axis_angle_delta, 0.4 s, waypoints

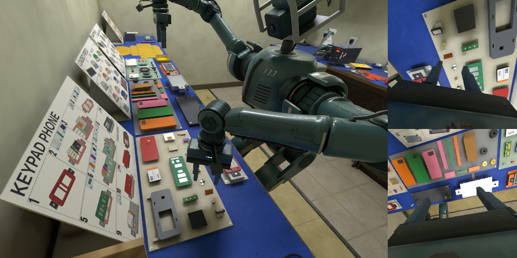R 433 -348 280, 0 0 -100, 0 -100 0, 110. L 420 279 52, 0 -1 -100, 88 -47 0, 48. Base. Camera 580 596 480, -27 -76 -59, -95 30 5

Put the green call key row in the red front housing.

right position: 0.0 0.0 0.0
left position: 5.2 2.7 -1.1; rotation: 0.00 -0.01 1.00 29.1
